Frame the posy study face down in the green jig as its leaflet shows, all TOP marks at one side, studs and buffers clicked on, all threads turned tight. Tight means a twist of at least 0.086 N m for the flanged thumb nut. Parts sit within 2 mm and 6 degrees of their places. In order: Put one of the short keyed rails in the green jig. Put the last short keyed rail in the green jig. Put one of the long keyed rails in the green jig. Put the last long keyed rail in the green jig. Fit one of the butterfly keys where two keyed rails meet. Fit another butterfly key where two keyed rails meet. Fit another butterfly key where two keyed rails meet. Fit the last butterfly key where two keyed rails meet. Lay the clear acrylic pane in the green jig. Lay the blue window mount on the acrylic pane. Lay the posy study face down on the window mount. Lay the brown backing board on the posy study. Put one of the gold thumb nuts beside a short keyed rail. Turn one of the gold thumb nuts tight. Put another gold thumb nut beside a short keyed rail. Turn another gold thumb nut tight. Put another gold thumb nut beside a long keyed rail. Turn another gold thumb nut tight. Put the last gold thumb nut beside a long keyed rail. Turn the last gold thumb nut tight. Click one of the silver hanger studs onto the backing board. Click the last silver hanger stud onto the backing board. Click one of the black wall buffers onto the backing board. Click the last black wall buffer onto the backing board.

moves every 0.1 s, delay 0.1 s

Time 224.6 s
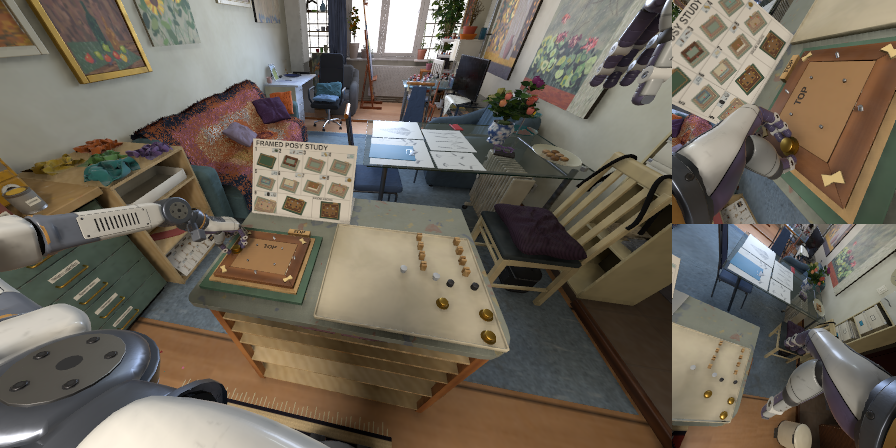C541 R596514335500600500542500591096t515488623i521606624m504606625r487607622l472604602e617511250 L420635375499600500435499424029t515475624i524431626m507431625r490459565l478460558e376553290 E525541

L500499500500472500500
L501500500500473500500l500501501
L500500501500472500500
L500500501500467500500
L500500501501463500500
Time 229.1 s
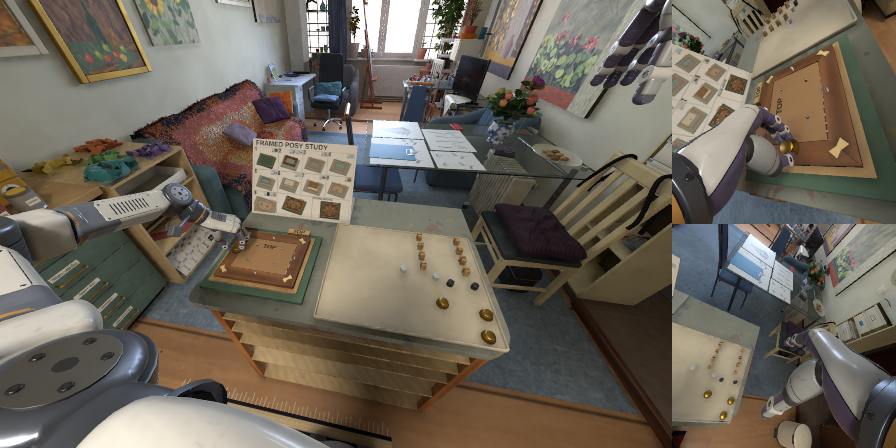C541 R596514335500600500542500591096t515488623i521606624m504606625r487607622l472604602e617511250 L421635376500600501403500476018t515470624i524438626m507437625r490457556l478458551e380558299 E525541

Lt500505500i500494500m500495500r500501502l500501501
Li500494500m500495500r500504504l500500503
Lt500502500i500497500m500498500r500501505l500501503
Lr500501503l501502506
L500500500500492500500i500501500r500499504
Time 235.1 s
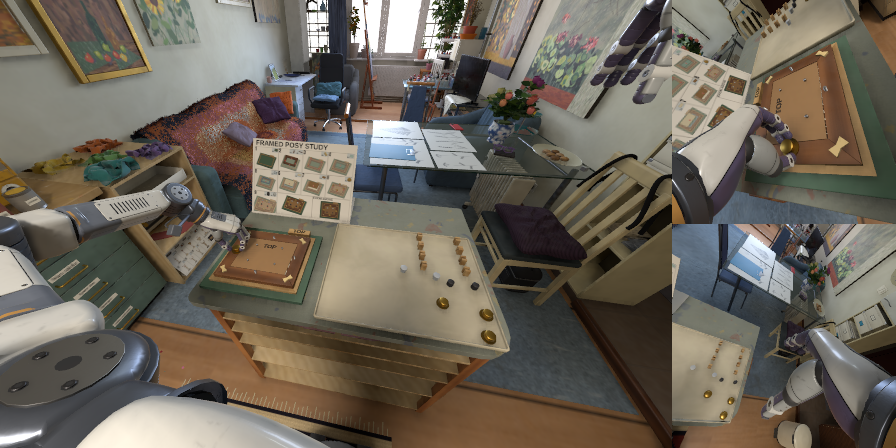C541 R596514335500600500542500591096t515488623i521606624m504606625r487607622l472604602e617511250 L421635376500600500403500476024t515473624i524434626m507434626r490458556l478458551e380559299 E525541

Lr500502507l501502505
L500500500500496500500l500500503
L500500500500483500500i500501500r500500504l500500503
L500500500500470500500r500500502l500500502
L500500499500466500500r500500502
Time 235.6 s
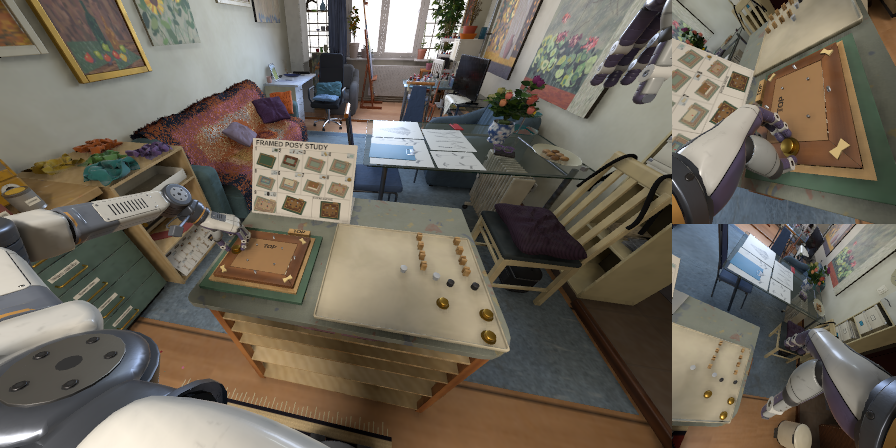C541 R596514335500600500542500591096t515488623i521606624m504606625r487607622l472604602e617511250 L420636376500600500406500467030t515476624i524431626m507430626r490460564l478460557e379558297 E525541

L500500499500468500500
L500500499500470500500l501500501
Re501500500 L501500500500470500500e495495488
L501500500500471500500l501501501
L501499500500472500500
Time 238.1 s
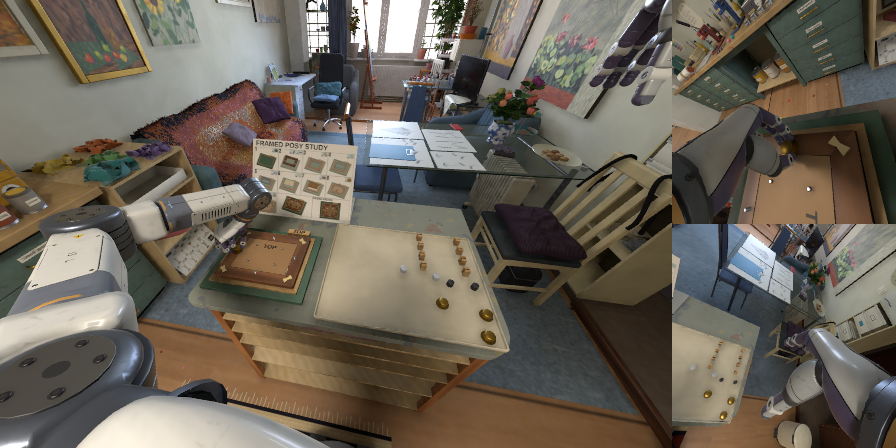C541 R596514335500600500542500591096t515488623i521606624m504606625r487607622l472604602e617511250 L421636376500600500596500529016t515470624i524440625m507438625r490460563l479461557e398569319 E525541

L500500499500527500500r500500497
L500500499500543499500
L499500499500555499500r500499497l500500498
L499500498500561500500
L499500498500563500500
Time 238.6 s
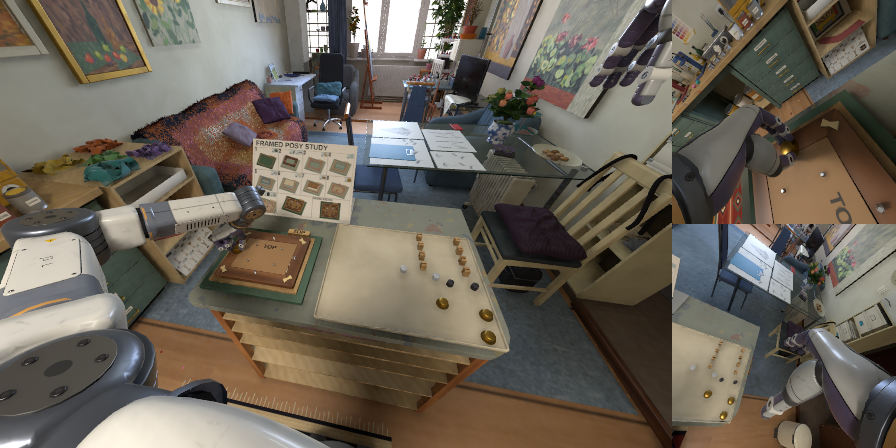C541 R596514335500600500542500591096t515488623i521606624m504606625r487607622l472604602e617511250 L421636376501600500597499476016t515470624i524440626m507438625r490460559l479460554e390566312 E525541

L499501498500564500500t500486496r500499498l500499498
L499501498500563500500
L498500498500556500500
L498500498500547499500r499499499l500499499
L498501498500542499500
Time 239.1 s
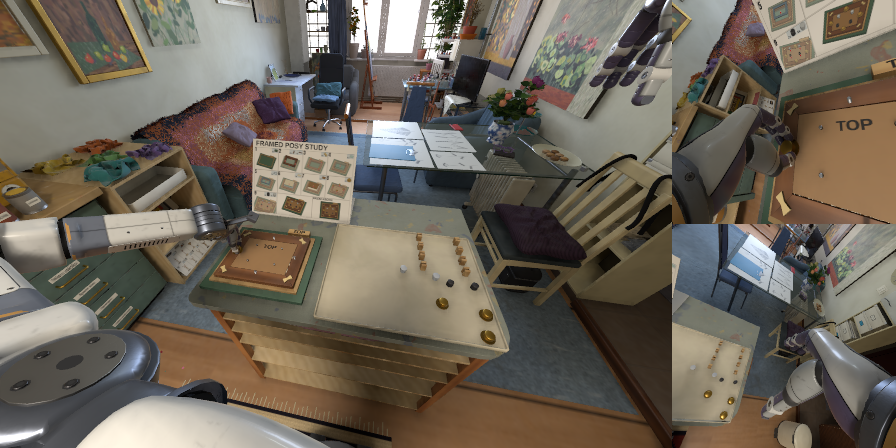C541 R596514335500600500542500591096t515488623i521606624m504606625r487607622l472604602e617511250 L421636376500600499525499403016t516470624i524440626m507438625r490458557l479459551e377555294 E525541

L498501498500537499500e495494489
L497501499501532500500
L497501499501528500500
L497501499500528500500
L497501500500528500500
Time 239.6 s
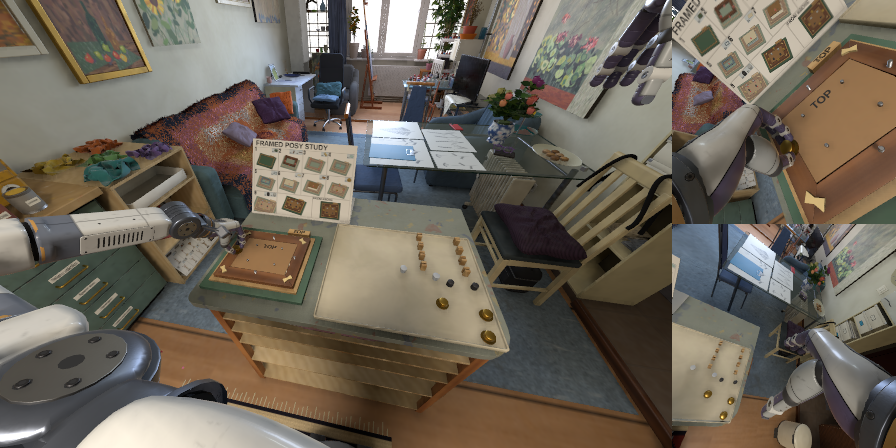C541 R596514335500600500542500591096t515488623i521606624m504606625r487607622l472604602e617511250 L421636376500600500468500405016t515469624i524440626m507437625r490458556l478458551e375552289 E525541

L497501500500529500500
L497501500500530500500
L497501500500531500500
L498500500500531500500t500488497i498509497r500499500
L498500501500533500500
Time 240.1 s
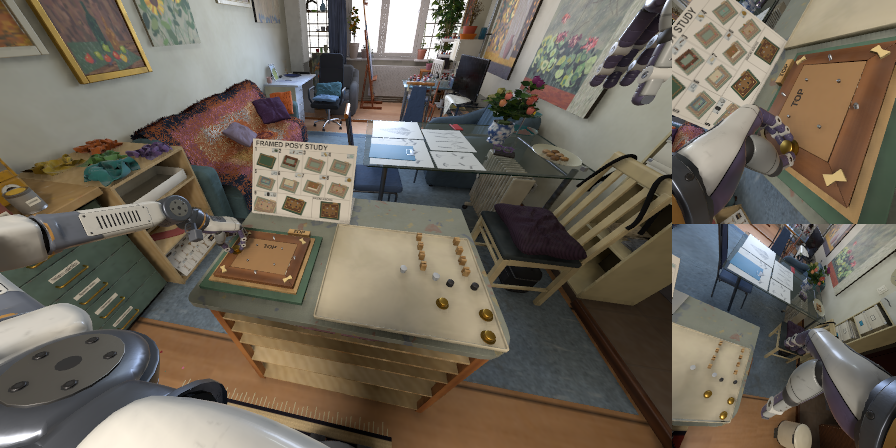C541 R596514335500600500542500591096t515488623i521606624m504606625r487607622l472604602e617511250 L421636376500600499423500436016t515469624i524440626m507437625r490458556l478458551e376554292 E525541

L498500501500534500500t500490498i499507498m499506498
L498500501501524499500t500496499i500503499m500502499
Lt500501500i500499500m500499500r500501500
L498500501500503500500t500503500i500497500m501497500
Lt500505500i500495500m500495500
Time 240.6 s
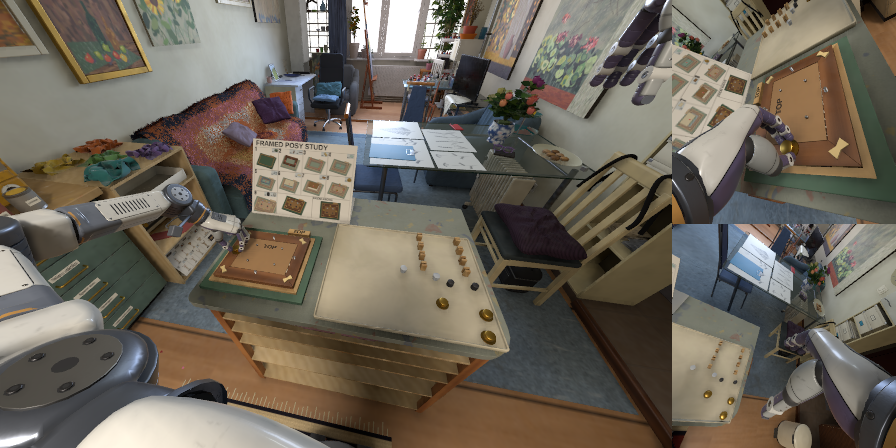C541 R596514335500600500542500591096t515488623i521606624m504606625r487607622l472604602e617511250 L421636375501600500403501475017t515470624i525439626m506436625r490457556l478458550e380559299 E525541

Lt500505500i500492500m500494500r500502503l500500503
Lt500503500i499492499m500496500r500501506l500501503
Li499497500m500499500r500501505l501502506
L501500500500498500500i499500500l500501503
L500500500500486500500i500502500r500500502l501502503
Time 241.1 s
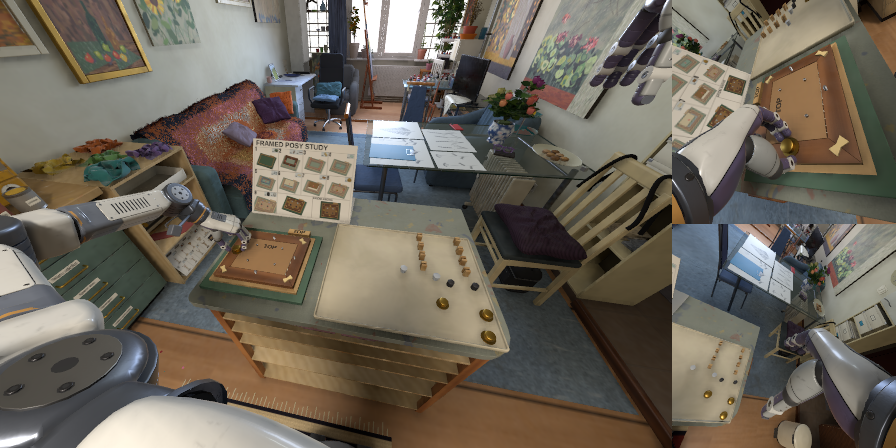C541 R596514335500600500542500591096t515488623i521606624m504606625r487607622l472604602e617511250 L420636376500600500403500476030t515475624i524429625m507430625r490459561l478460554e381559300 E525541

L500500499500473501500r500500502l501501503
L500500499500467500500r500500502
L500500499500468500500r500500502l500500502
L500500499500469500500r500500502
L500500500500470500500r500500502
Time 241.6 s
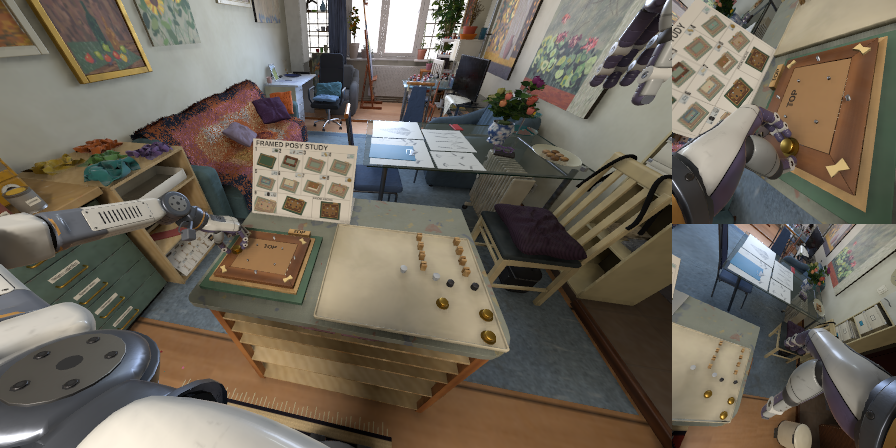C541 R596514335500600500542500591096t515488623i521606624m504606625r487607622l472604602e617511250 L420636376500600499421500439030t514476624i524431625m507431625r490460564l479461559e377555293 E525541

L500500500500471500500e495496491
L501500500500472500500
L501499500501473500500
L500500500500473500500
L500500501500472500500
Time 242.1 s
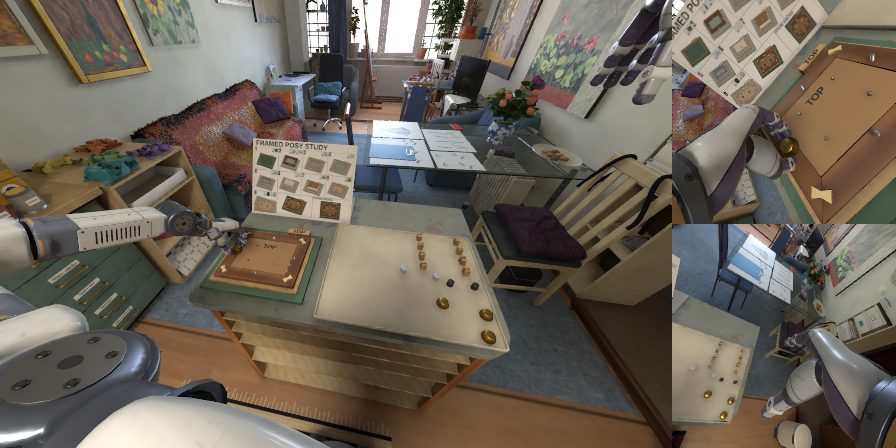C541 R596514335500600500542500591096t515488623i521606624m504606625r487607622l472604602e617511250 L421636375500600499460499408030t514476624i524431625m507431625r490460566l479461559e375552289 E525541

L501500501500468500500
L501500501500463500500
L500499501501459501500
L500500501500452501500
L500500501500443500500
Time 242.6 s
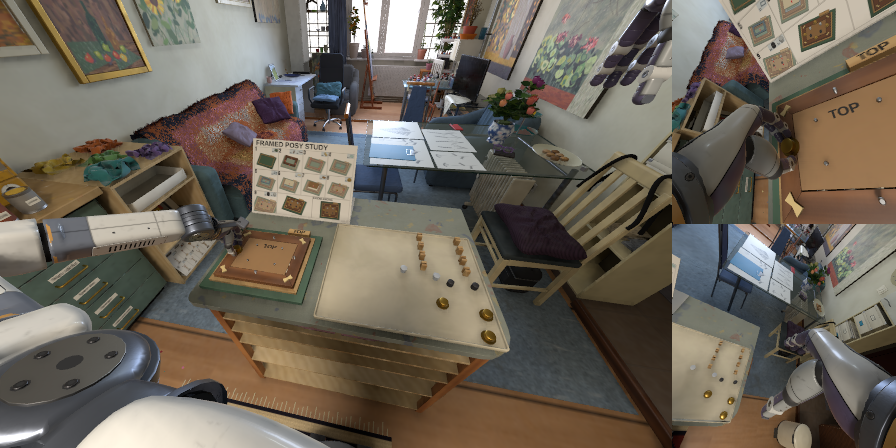C541 R596514335500600500542500591096t515488623i521606624m504606625r487607622l472604602e617511250 L421636375501600499511499401030t514476624i524431625m507431625r490460566l479461559e377554292 E525541

L500500501500439500500
L501500501499437501500t501495500i500505500m500505500e529523542
L501501500499437501500
L501500500499438501500t500495500i500505500m500505500
L501501500498446500500t500501500i500506500m500505500e529515529
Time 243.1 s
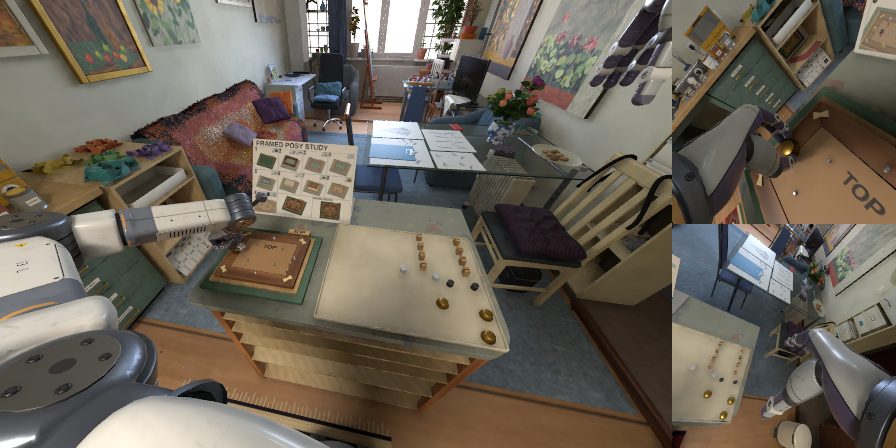C541 R596514335500600500542500591096t515488623i521606624m504606625r487607622l472604602e617511250 L421636376501600501594500467023t515472624i524435626m507434625r490460566l479461559e388565310 E525541

L501501500498457500500t500501500i500505500m500505500
L500500500499473500500m500501500
Lt501493499i499502499m500502499r500500499
Lt501488497i499504498m499505497r500500497l500499498
L501500499t502484496i499506498m499507497l501500497
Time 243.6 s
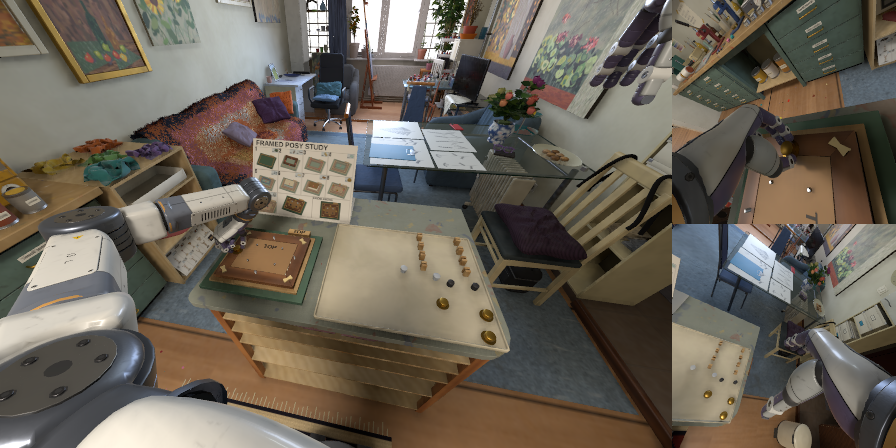C541 R596514335500600500542500591096t515488623i521606624m504606625r487607622l472604602e617511250 L421636376500600500596500530019t515473625i524440626m507437626r490460566l479461559e398570319 E525541

Lt501486496r500500497l501499497
L500500499499505500500t501483495i498509497m500508497r500500497l501499498
L500500499499517500500t501482494m500509496r500500497l501500498
L500500499500530500500t501481494i498511496m500510496r500500497l500500498
L500500499500541500500r500500497l500500498
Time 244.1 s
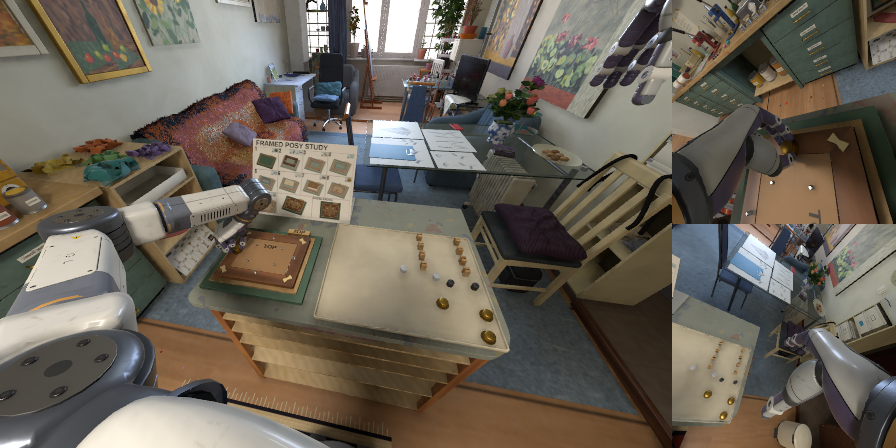C541 R596514335500600500542500591096t515488623i521606624m504606625r487607622l472604602e617511250 L421636376500600500598500520015t515470624i524440625m506438625r490460561l479460555e397569318 E525541

L499500499500547500500
L499500499500549500500r500499498l500499498
L499500498500551500500
L499500498500551499500
L499500498500547499500r500499498l500499499
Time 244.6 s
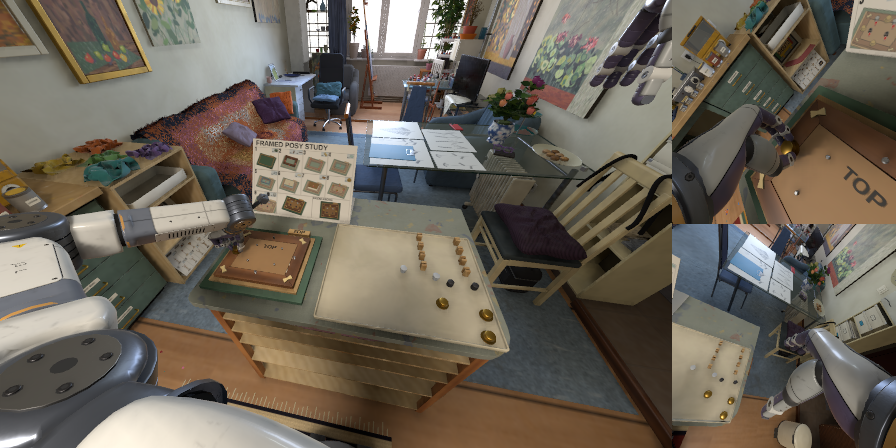C541 R596514335500600500542500591096t515488623i521606624m504606625r487607622l472604602e617511250 L421636376500600499583500444015t516470624i524440625m506439625r490459558l479459552e385563306 E525541

L499500498501539500500
L499500499501528500500
L499500499500515500500t499481493r499499499
hold
hold
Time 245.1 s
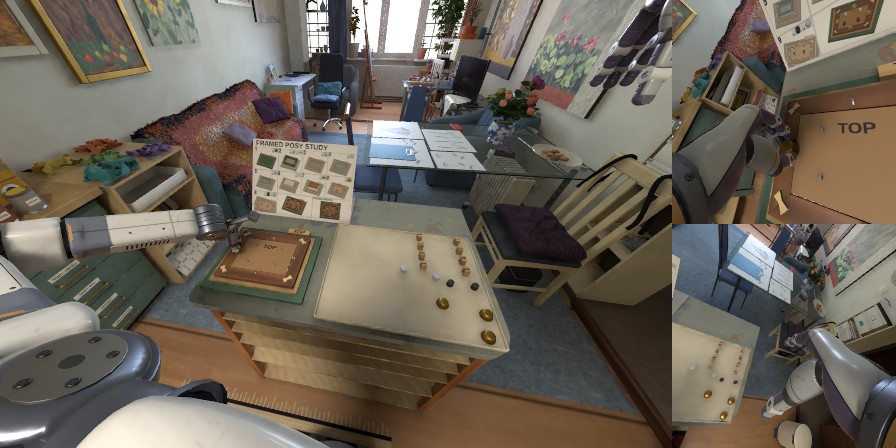C541 R596514335500600500542500591096t515488623i521606624m504606625r487607622l472604602e617511250 L421636376500600500537500407015t516470624i525440625m506439625r490458556l478458551e378556295 E525541

L499500499500508499500
L499500499500518500500
L498500499500527500500t498481494r500499500
L498501498500532500500
L498501498500534499500
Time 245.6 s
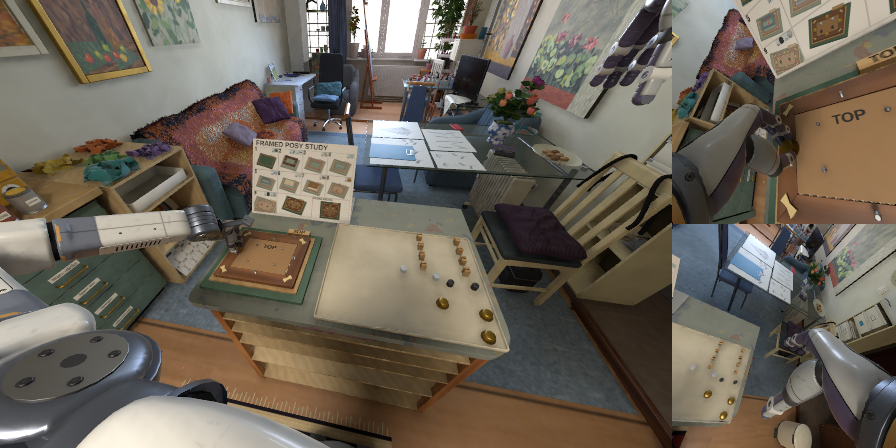C541 R596514335500600500542500591096t515488623i521606624m504606625r487607622l472604602e617511250 L421636376500600500515500401015t516469624i525440625m506439625r490457556l478458551e377554292 E525541

L498501498499533500500e495497491
L498500499500529500500
L498500499500525500500t496483494
L498500499500516499500
hold
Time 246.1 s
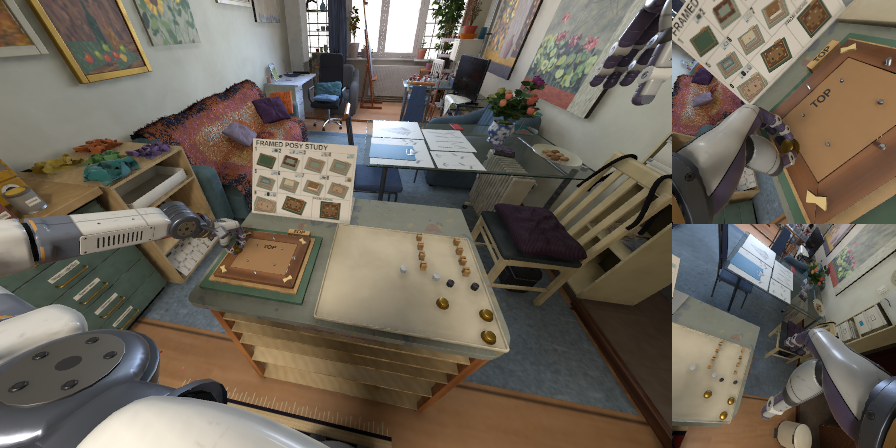C541 R596514335500600500542500591096t515488623i521606624m504606625r487607622l472604602e617511250 L421636376500600499463499407014t518468624i525439625m506439625r490457556l478458551e375552289 E525541

L499500499500502500500t494483494
hold
hold
L499501499500510500500t493483494
L498501499500520500500
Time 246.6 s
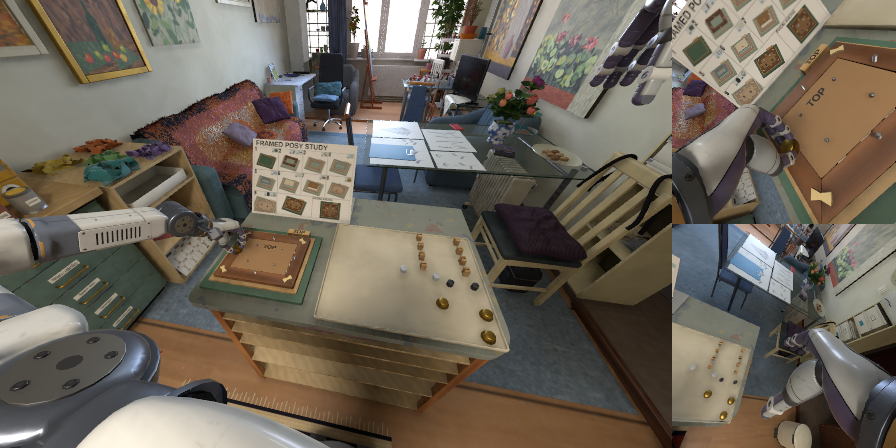C541 R596514335500600500542500591096t515488623i521606624m504606625r487607622l472604602e617511250 L421636376500600500457500410014t518468624i525439625m506439625r490457556l478458551e375552289 E525541

L498500499500524500500
L498500499500524500500t491483494i497512496
L499500500500516500500
hold
hold
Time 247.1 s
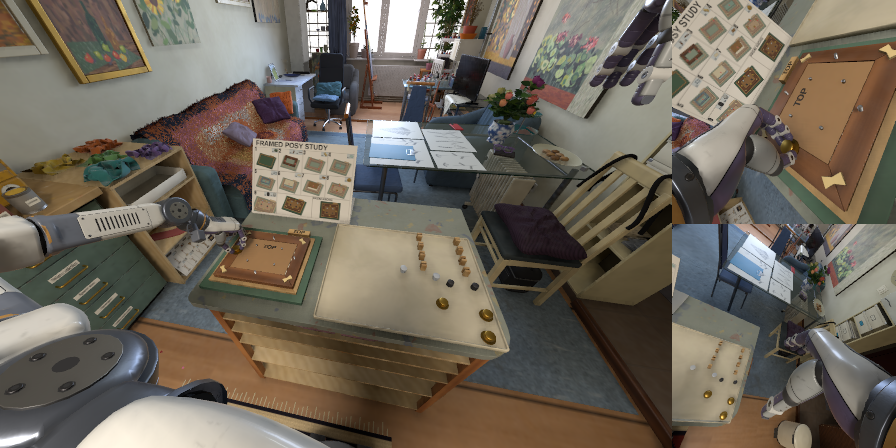C541 R596514335500600500542500591096t515488623i521606624m504606625r487607622l472604602e617511250 L421636376500600500430500429015t518469624i524439625m506439625r490457556l478458551e376554291 E525541

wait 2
Lt495491497i499506498m500505498
Lt500499500i500499500m500501500
Lt500502500i500498500m500498500
L498500500t499504500i500496500m500496500
Lt498509500i500491500m500491500r500501502l500501501
Lt498508500i499490499m500491499r500500504l500500503
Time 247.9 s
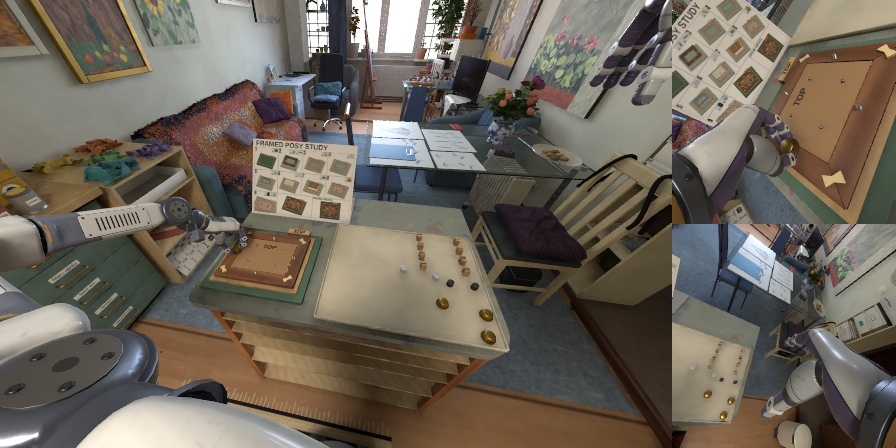C541 R596514335500600500542500591096t515488623i521606624m504606625r487607622l472604602e617511250 L421636376500600500429500429020t518471624i524436626m506436626r490457556l478458551e376554291 E525541

Lt498504500i500493500m500495500r500501505l501502505
Li500499500r500503505l500501503
Lr500503504l501502504
Lt499500500r500502503
Lr500500502l501501503
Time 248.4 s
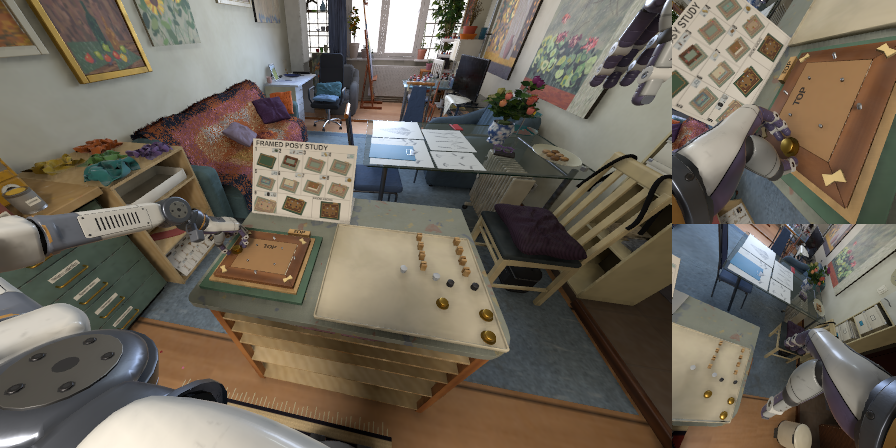C541 R596514335500600500542500591096t515488623i521606624m504606625r487607622l472604602e617511250 L420636376500600500429500429034t516478624i524428625m506428626r490460563l478460556e376554291 E525541

Lr500500502
L500497500
L500491500r500499501
L506484498
L517479495
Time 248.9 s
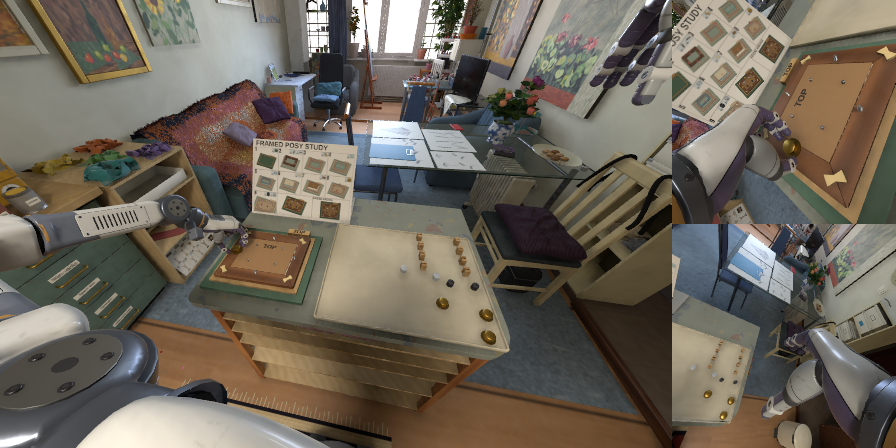C541 R596514335500600500542500591096t515488623i521606624m504606625r487607622l472604602e617511250 L421635376500600500429500429034t515478624i524429625m506428626r490460566l479461559e376553290 E525541

L533481491t500501500i500499500
L548489486
L560496483
L567499482
L569500482
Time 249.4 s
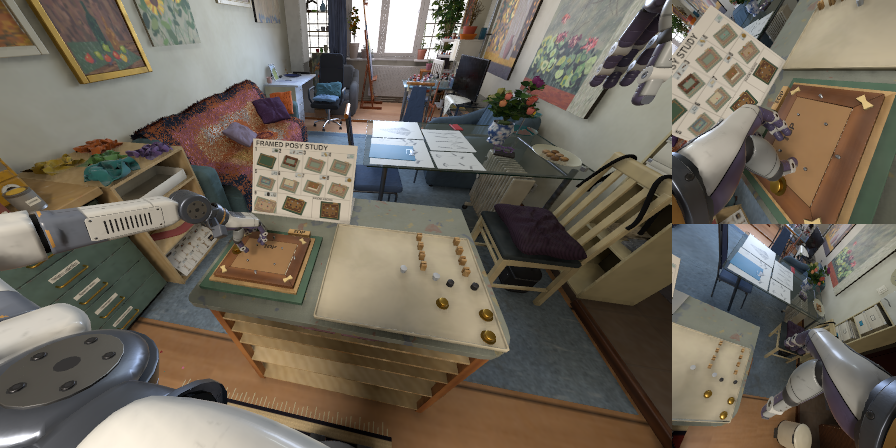C541 R596514335500600500542500591096t515488623i521606624m504606625r487607622l472604602e617511250 L439627371500600500429500430035t515478624i524428625m506428626r490460566l479461559e376553291 E525541

L568501482
L568500482
L568501481
L569500481e531522539
L568500482500499500500
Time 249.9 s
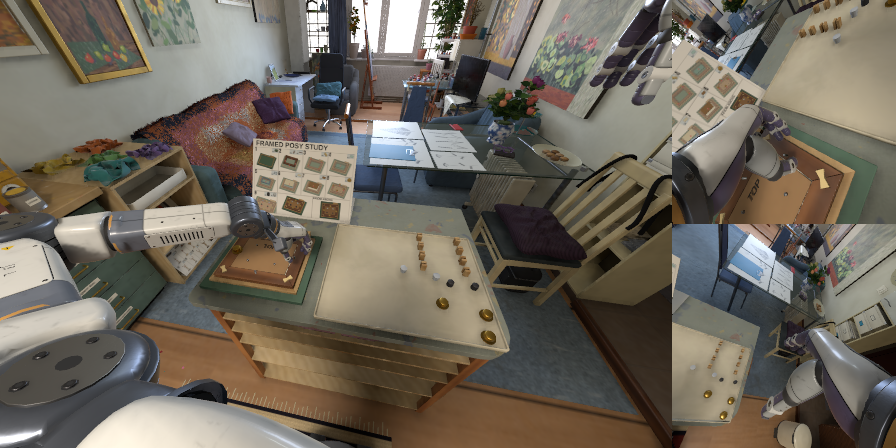C541 R596514335500600500542500591096t515488623i521606624m504606625r487607622l472604602e617511250 L478628360500600500429500430036t515479624i524428625m506428626r490460566l479461559e385563306 E525541

L568500482
L568501481
L568501481
L568501481e561521532
L568501481e565518528
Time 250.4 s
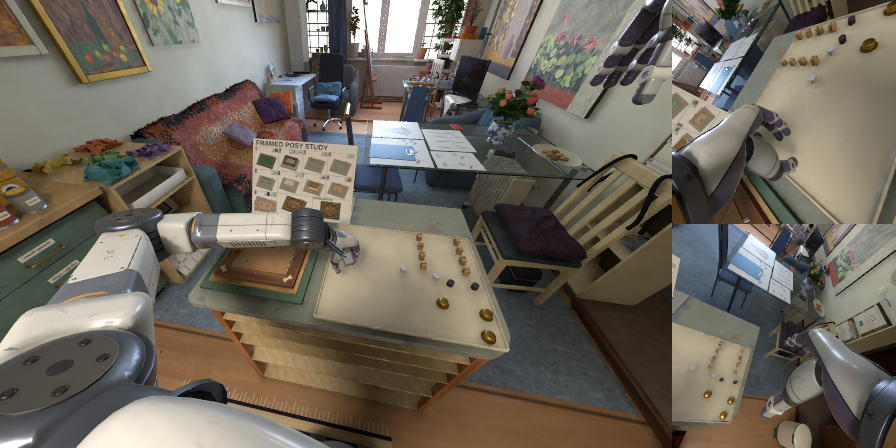C541 R596514335500600500542500591096t515488623i521606624m504606625r487607622l472604602e617511250 L513628350500600500430500429036t515479624i524428625m506428626r490460566l479461559e409576326 E525541

L568500481e568516522
L569500481e571514517
L569500482e570511511
L568501482e572510504
L568501481e570508498
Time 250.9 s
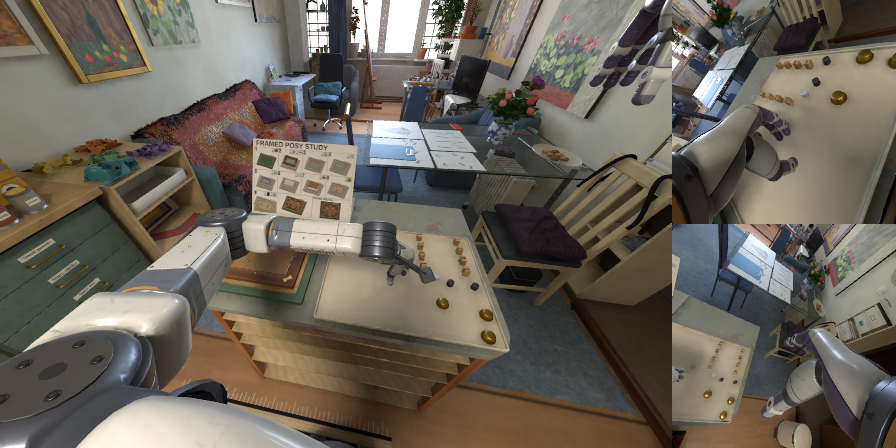C541 R596514335500600500542500591096t515488623i521606624m504606625r487607622l472604602e617511250 L544628342500600500430499429036t515479624i524428625m506428626r490460566l479461559e444583337 E525541

L564502482e565504494
L558504483500499499500e559503490
L545509487e544504489
L528515492
L513517497
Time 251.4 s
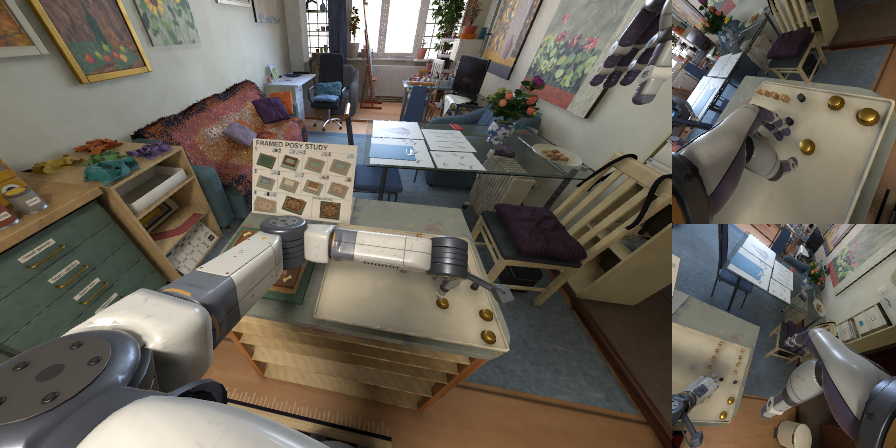C541 R596514335500600500542500591096t515488623i521606624m504606625r487607622l472604602e617511250 L576631333500600499430499429036t515479624i524428625m506428626r490460566l479461559e476586334 E525541

L504514499
L501509500
hold
hold
hold
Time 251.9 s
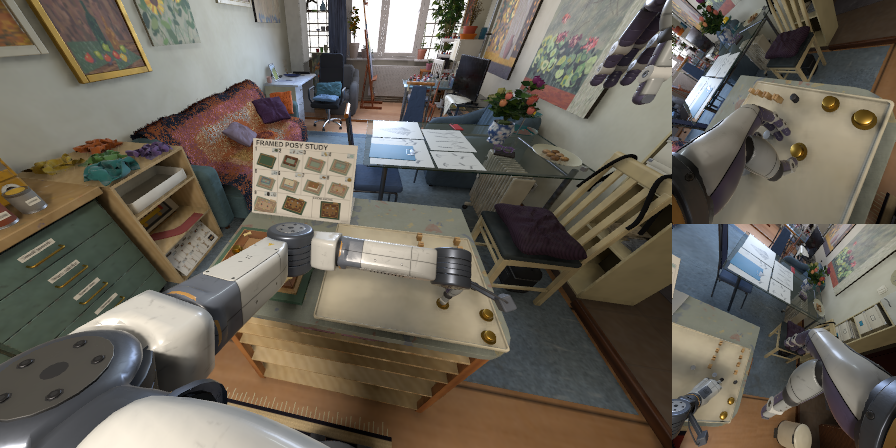C541 R596514335500600500542500591096t515488623i521606624m504606625r487607622l472604602e617511250 L579636332500600499430500428036t515479624i524428625m506428626r490460566l479461559e479589331 E525541

hold
hold
L500504500
L500509500
L500515500
L500517500t500495500i500505500m501505500
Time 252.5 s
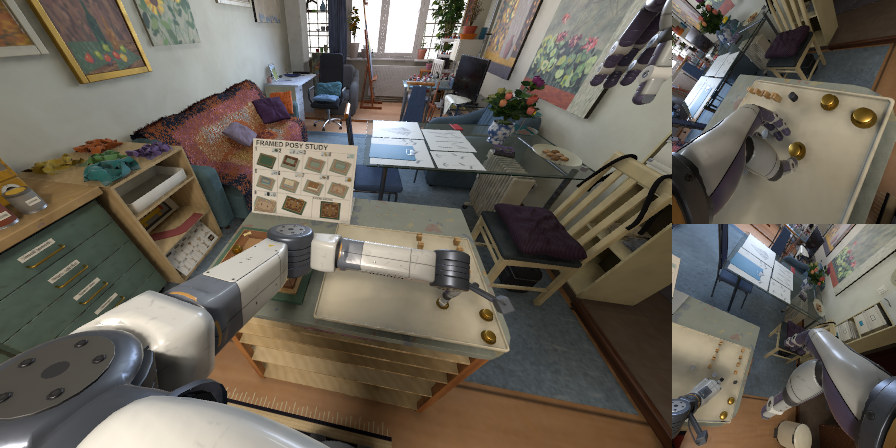C541 R596514335500600500542500591096t515488623i521606624m504606625r487607622l472604602e617511250 L579638332500600499430500429036t515479624i524428625m506428626r490460566l479461559e479590331 E525541

L500515500
L500510500i500505500m500506500
Lt500496500i500505500m500506500
Lt500496500i500505500m500506500
Lt500496500i500506500m500506500
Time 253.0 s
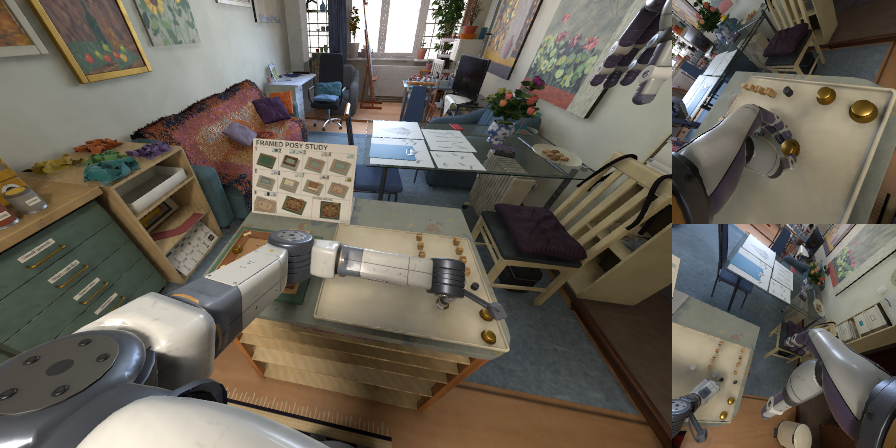C541 R596514335500600500542500591096t515488623i521606624m504606625r487607622l472604602e617511250 L579644332500600499430500429022t515473624i524435626m506436626r490460566l479461559e479593330 E525541

Lt500501500i500506500m500506500
Li500506500m500501499
Lt500495499i499501499m500503498
Lt501487498i499502499m500504498r500500498l500499499
Lt501486497r500500497l501500497
